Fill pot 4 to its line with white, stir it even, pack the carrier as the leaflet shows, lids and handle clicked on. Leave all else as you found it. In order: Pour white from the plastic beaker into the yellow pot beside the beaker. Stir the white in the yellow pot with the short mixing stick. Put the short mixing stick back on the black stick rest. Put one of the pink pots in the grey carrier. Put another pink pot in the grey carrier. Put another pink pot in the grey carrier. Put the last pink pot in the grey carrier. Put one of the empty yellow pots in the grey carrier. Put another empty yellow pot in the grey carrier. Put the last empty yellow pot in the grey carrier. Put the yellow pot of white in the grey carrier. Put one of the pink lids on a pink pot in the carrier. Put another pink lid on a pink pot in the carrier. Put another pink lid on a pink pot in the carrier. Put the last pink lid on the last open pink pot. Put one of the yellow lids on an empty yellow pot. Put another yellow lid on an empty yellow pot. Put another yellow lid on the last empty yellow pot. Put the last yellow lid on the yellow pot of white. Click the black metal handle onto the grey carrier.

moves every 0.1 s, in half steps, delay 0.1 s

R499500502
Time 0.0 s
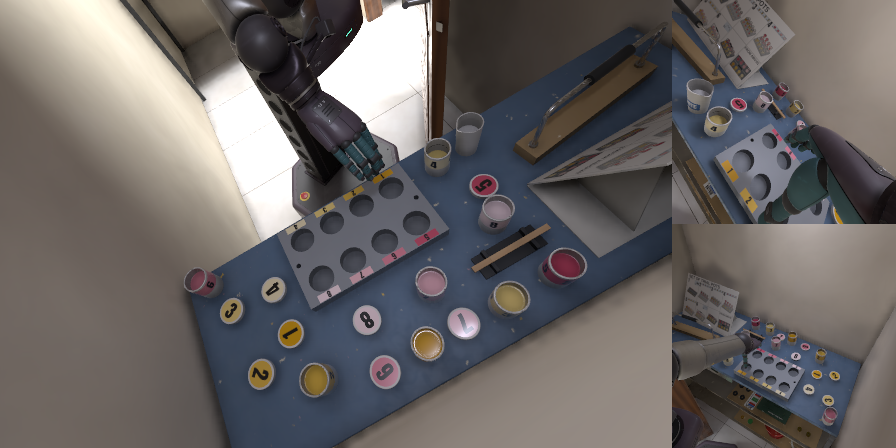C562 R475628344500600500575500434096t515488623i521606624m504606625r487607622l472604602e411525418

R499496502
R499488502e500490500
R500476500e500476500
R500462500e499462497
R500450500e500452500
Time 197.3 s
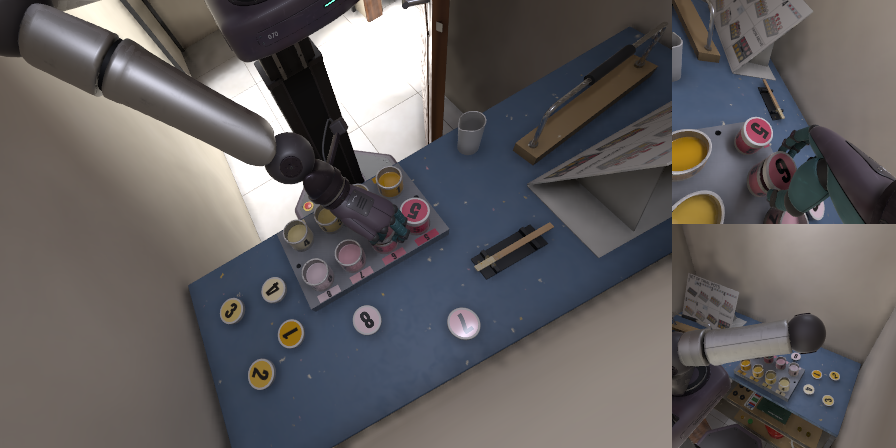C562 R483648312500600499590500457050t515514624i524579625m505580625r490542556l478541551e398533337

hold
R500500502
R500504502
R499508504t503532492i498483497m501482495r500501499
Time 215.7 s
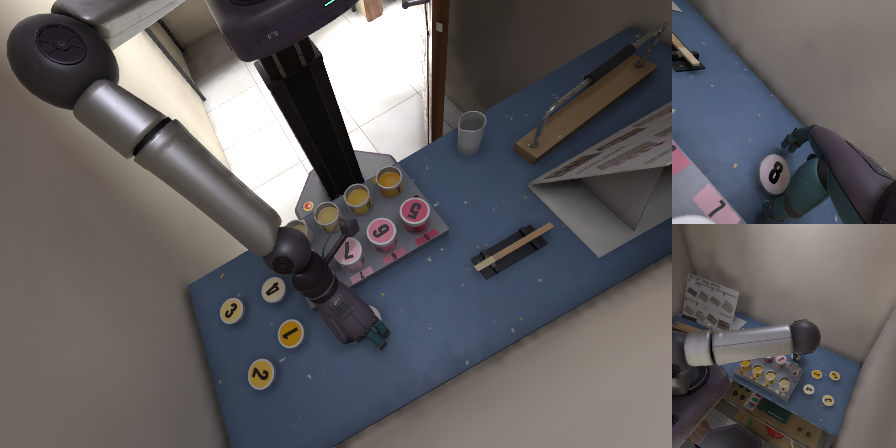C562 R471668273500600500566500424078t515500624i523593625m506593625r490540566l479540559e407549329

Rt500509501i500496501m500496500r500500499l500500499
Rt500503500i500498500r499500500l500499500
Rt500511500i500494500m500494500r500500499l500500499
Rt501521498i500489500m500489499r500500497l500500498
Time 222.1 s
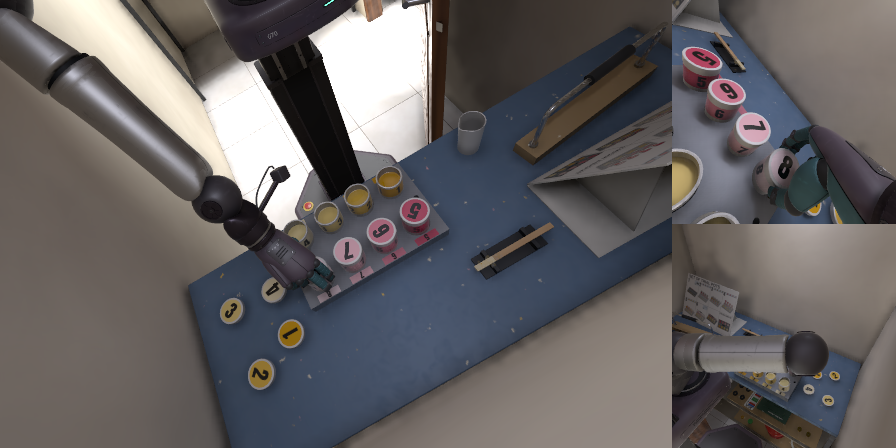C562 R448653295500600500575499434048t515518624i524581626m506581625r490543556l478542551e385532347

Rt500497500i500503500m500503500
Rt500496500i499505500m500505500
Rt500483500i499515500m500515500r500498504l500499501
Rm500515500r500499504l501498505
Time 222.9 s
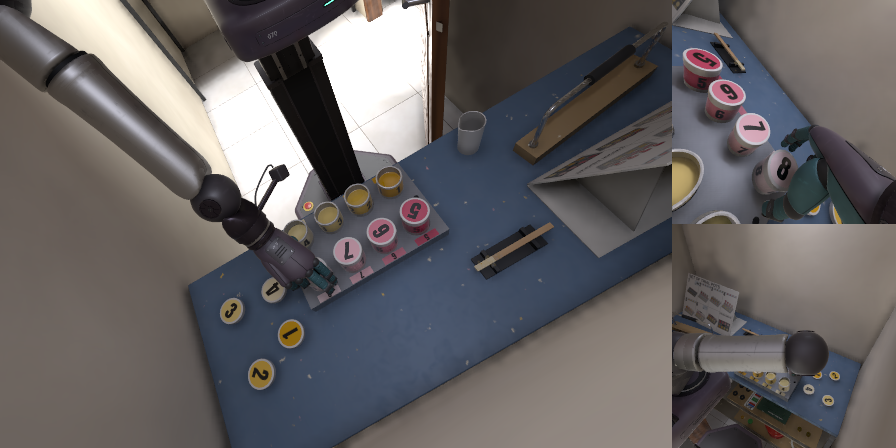C562 R447653295500600500575499434079t515500624i524594626m506595625r490540563l478540556e385531348

R467520447500516500500r500500502l500500502
R452530426502524500500r500500502
R441534410502528500500l500500502
R437536401500530502500r500500501l501500501
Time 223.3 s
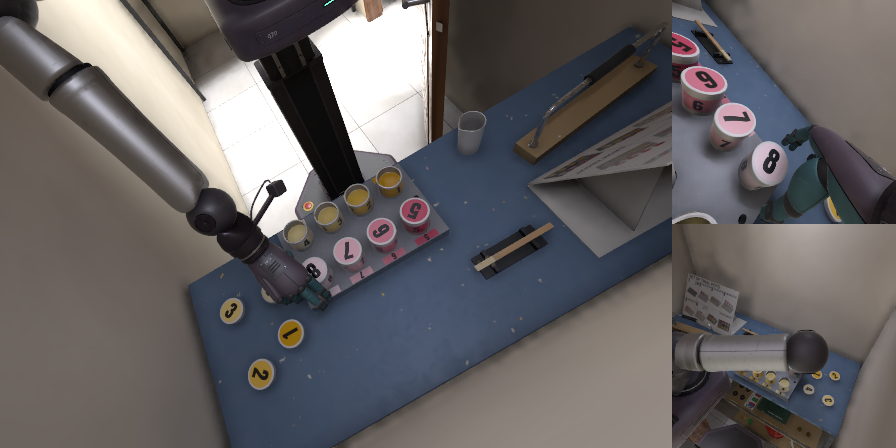C562 R443656288501600500569500428088t515495624i524598626m506598625r490540565l478540558e387533345

R442534408500528502500l501500501
R449530424500524502500
R463518446498518502500
R481510472
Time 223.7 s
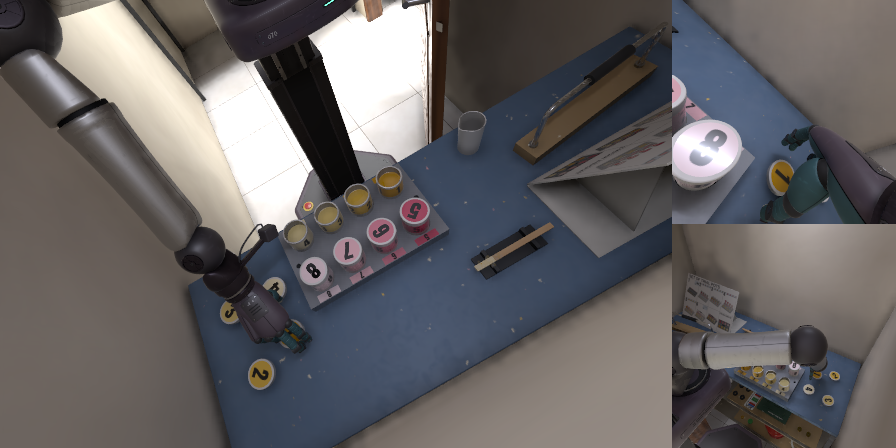C562 R433662271500600501556501417088t515495624i524598626m506598625r490540566l479540559e394538338

hold
hold
R500498502500500500500
hold
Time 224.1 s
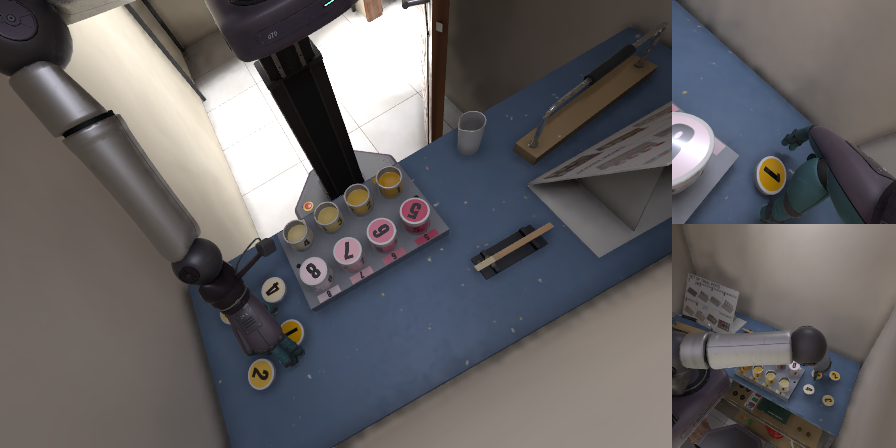C562 R430664268500600500553500415088t515495624i524598626m506598625r490540566l479540559e394540338

hold
R502498502
hold
hold
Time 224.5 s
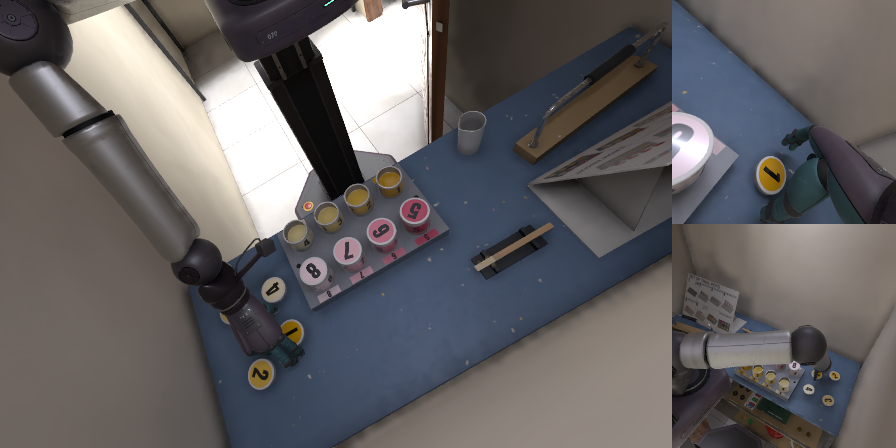C562 R430664267500600500553501415088t515495624i524598626m506598625r490540566l479540559e395540337

R502514502t500510500i500490500m500490500
R502530502t500508501i500498500m500496500r500500499
R502542502t500503500i500499499m500497500r500499500
R502540500498502500500t500503500i500498500m500496500r500499500
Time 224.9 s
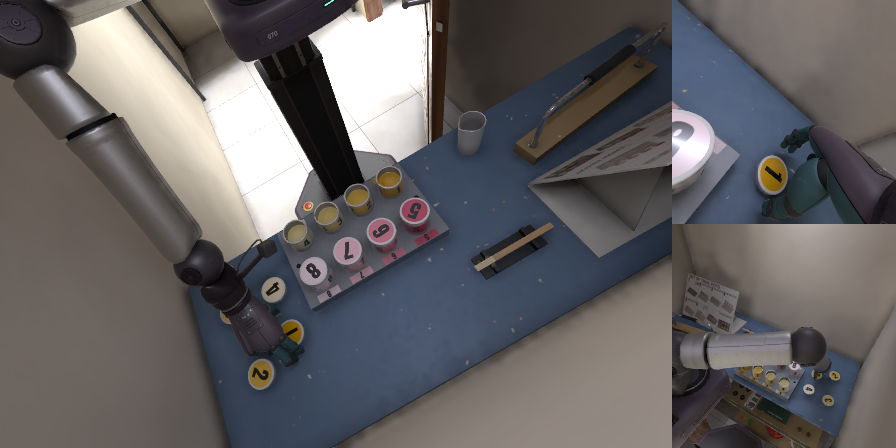C562 R430666268500600501553501415075t515502625i524592626m506592625r490540566l479540559e395542337

R502528502i500497500r500500501
Ri500496500
Ri500497500
Rt500508500m500495499r500500499
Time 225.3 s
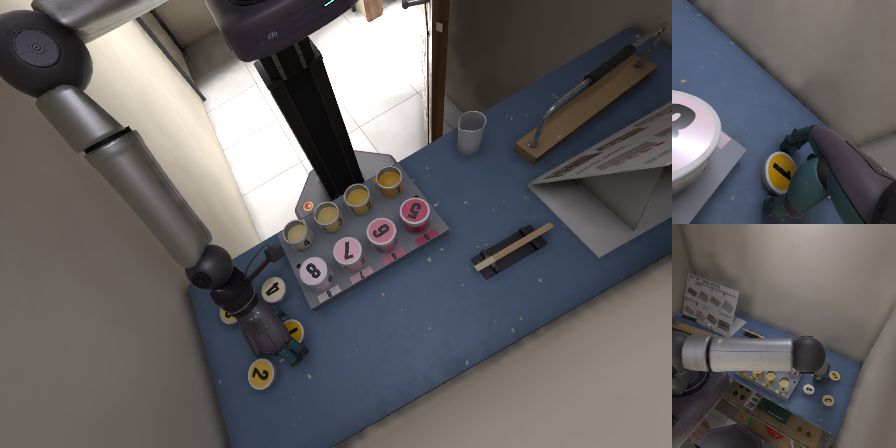C562 R430671267500600500552500415070t515505625i524591626m506589625r490540566l479540559e393548337

Rt501520499i499492500m500490499r500500497l500500498
Rt500504500i500498500m500498500r500500499l500499500
Rt500502500i500497500m500500501r500500501
R500498502500498500500t499496500i501496500
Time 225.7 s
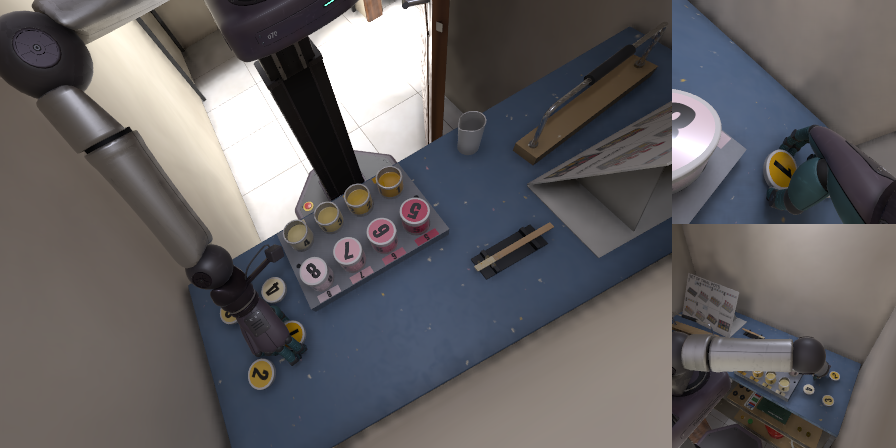C562 R430671267500600500552500415054t516515625i523585626m506584625r490540565l479539558e393548337

Ri500497500
Ri500496500
Ri500496500
Ri500496500
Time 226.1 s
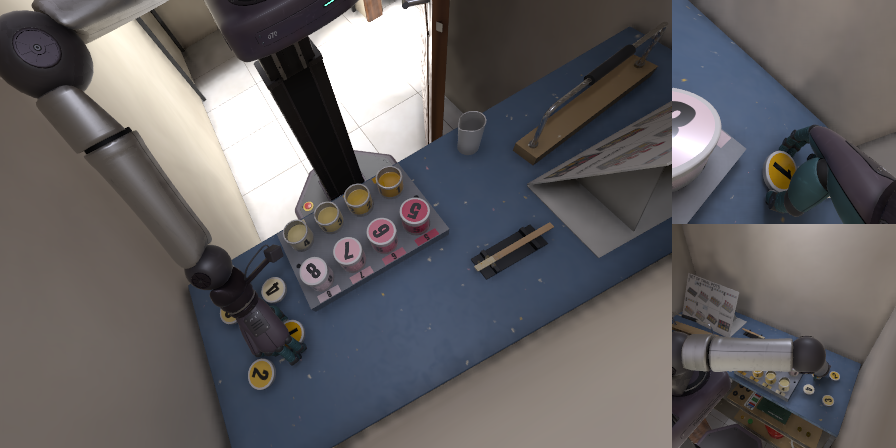C562 R430671267500600500553500415056t515511625i524582626m506584626r490540566l479539559e393548337

Ri500500499m500499500
Rt501513499i499495499m500494499r500500499l500501499
Rt502525496i499490499m500488498r500500497l501501498
Rt503532493i499484498m500485496l501501497
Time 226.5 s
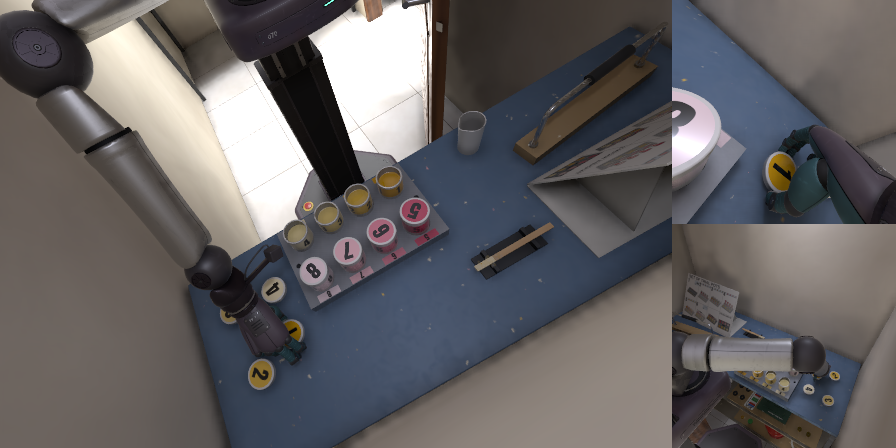C562 R430671267500600500553500415054t515512625i524580625m506582625r490540566l479539559e393548337

Rr500500497
Rt502531492i498480497m500483496r500500497l500500498
Rr500500497l500500498
Rr500500497l500500498
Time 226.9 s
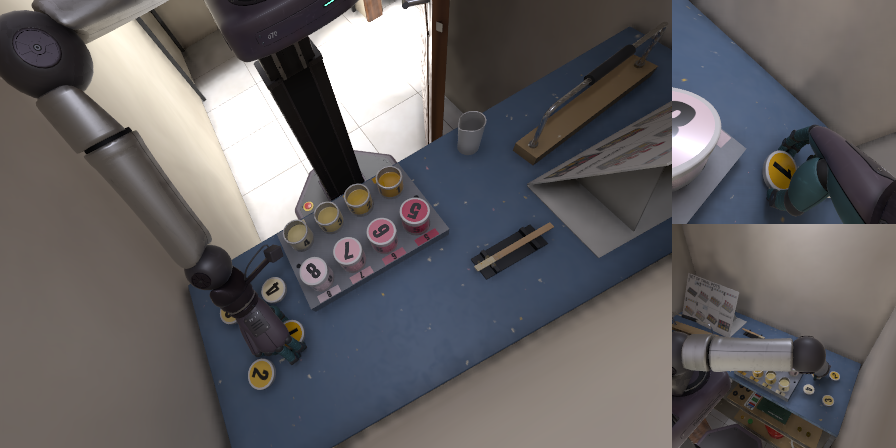C562 R430671267500600500553500415050t515515624i524580626m506580625r490540562l479540556e393548337

R502494502
R502472502t502533492i498482497m500485496r500501497l500501498
R501442504
R504408509500498500500
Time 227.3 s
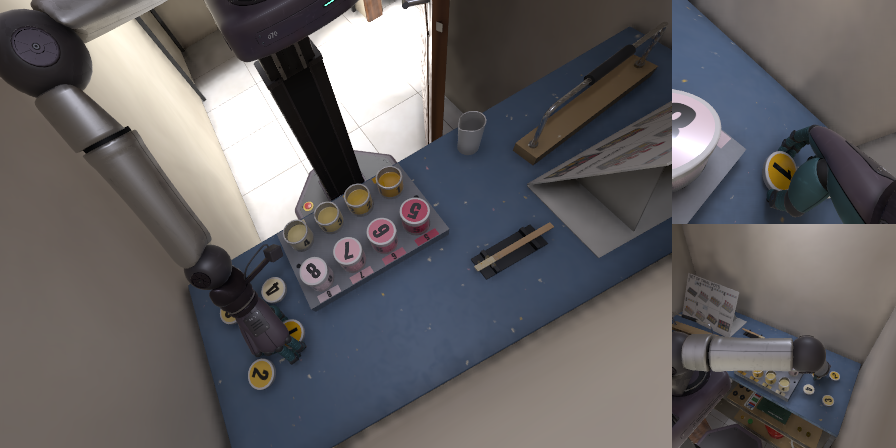C562 R430670267500600500553500415050t515514624i524579626m506579625r490540559l479540554e393547337

R513386519500494500500r499501498l500501498e521386510
R529384540500488498500
R546396561500482500500
R564426585502476500500t503533492r500502499
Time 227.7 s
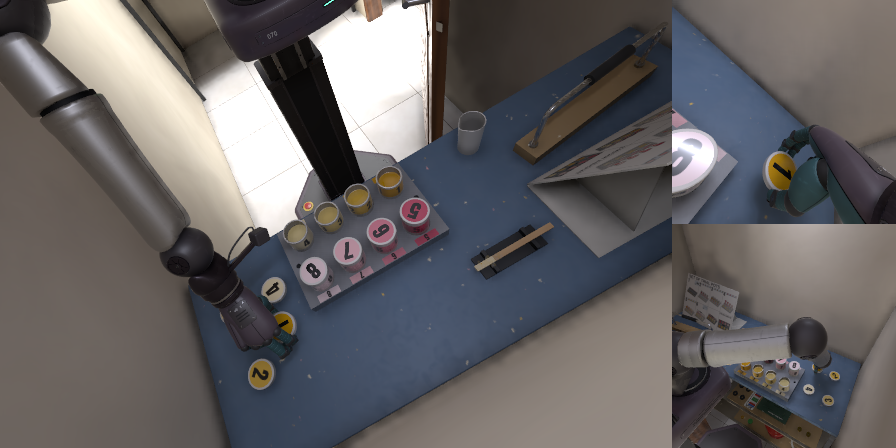C562 R432653270500600500555500417050t515514624i524579626m506579625r490541556l478542551e395530340

R573452599502472500500
R582478608502470498500
R583490611500468498500
R583498611500468500500
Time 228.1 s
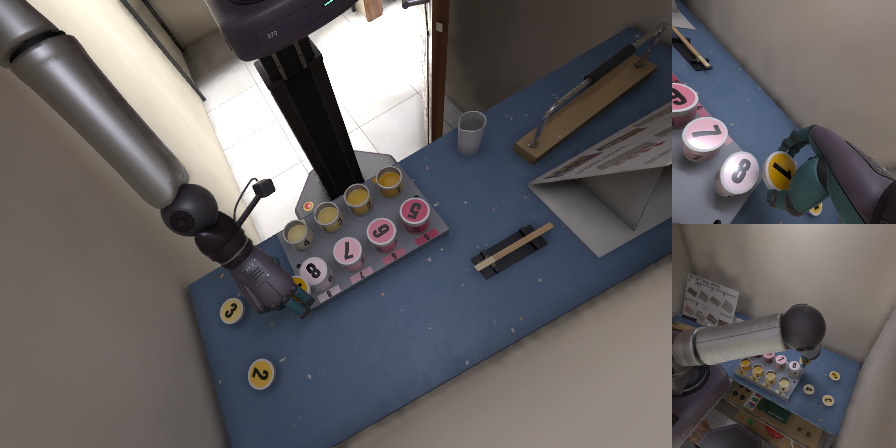C562 R444643285500600500567500426050t515514624i524579626m506579625r490543556l478542551e393520346

R583500611500466500500
R585500613500468500500
R585500613500468498500
R585500613500468498500
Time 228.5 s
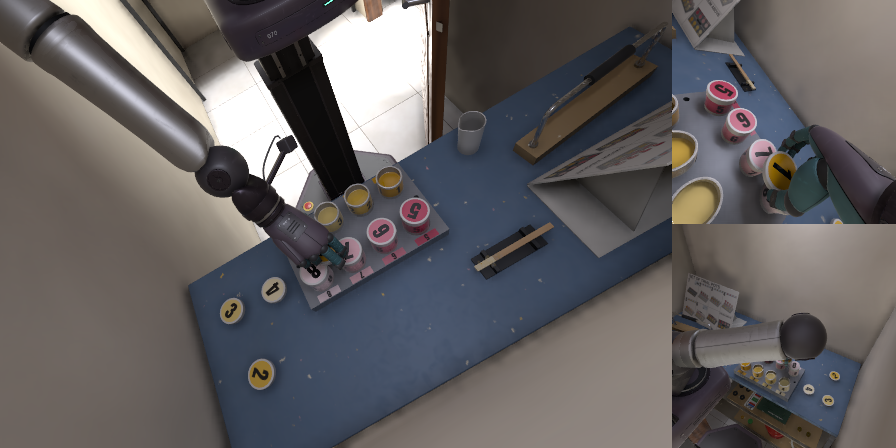C562 R458643304500600500580500440050t515514624i524579626m506579625r490543556l478542551e389522348

R583500611500466500500e501528486
R585500613500466500500
R583500613500468500500
R583500613500468500500
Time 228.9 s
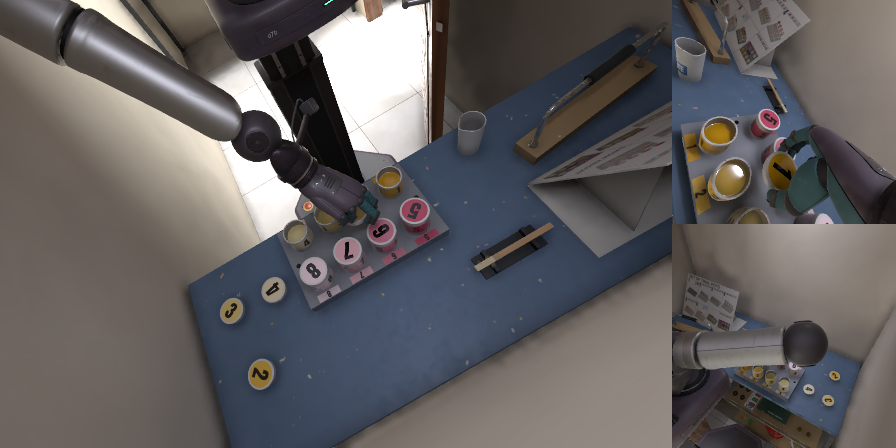C562 R473643323500600500590500457050t515514624i524579626m506579625r490543556l478542551e388527346

R578504606502470500500
R562518583502476498500
R541534554500484498500e515566474
R519530528e502556488
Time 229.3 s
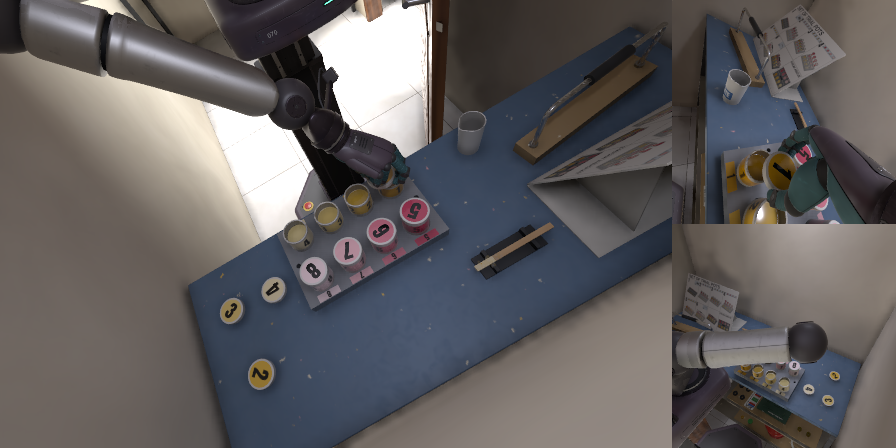C562 R486645341500600500597500474050t515514624i524579626m506579625r490543556l478542551e393534340

Re499528496
R501504504
hold
hold
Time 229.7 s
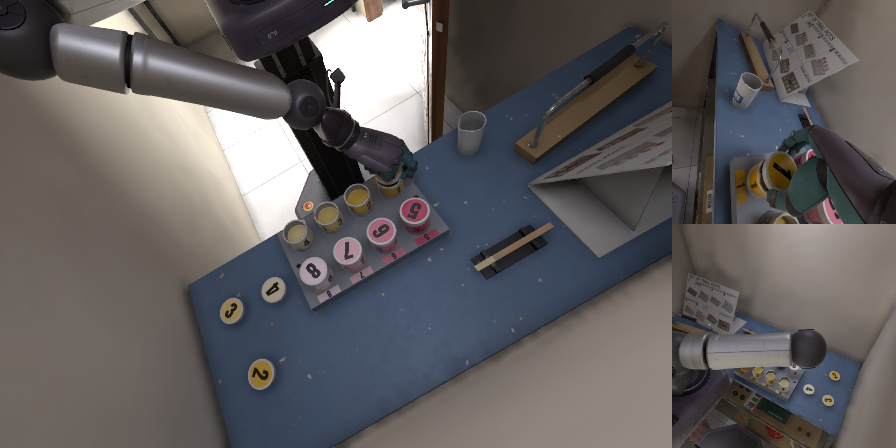C562 R489648344501600500597500477050t515514624i524579626m506579625r490543556l478542551e393541338

hold
R498502502
R496506501500500502500
R496510501
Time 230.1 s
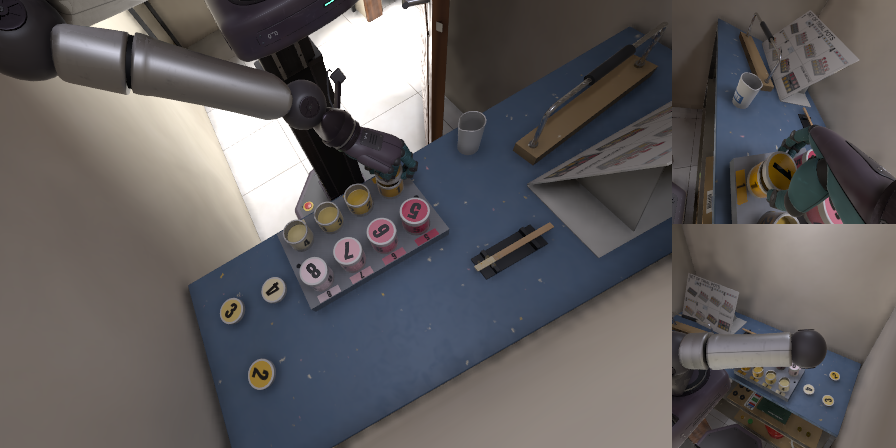C562 R489649344501600500597499477050t515514624i524579626m506579625r490543556l478542551e393541338

R498512502
R500512502e498518500
R500512502e494518501
R500512502e496520501
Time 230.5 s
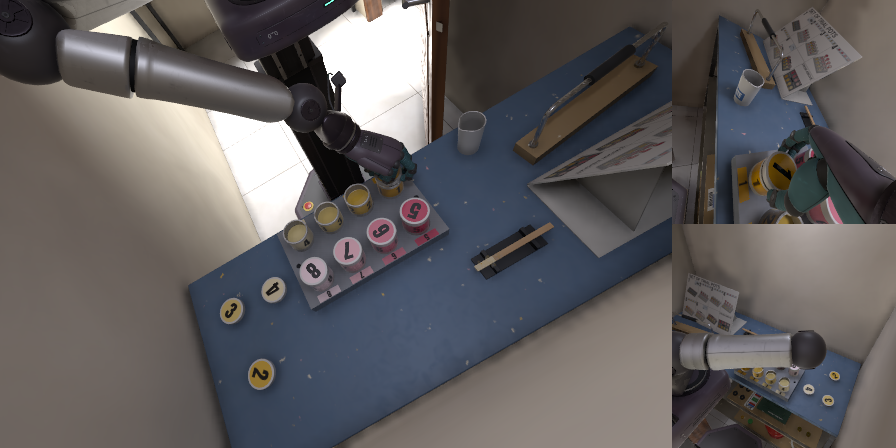C562 R488651344500600500597500477050t515514624i524579626m506579625r490543556l478542551e393543338

hold
hold
Rt504533492
hold
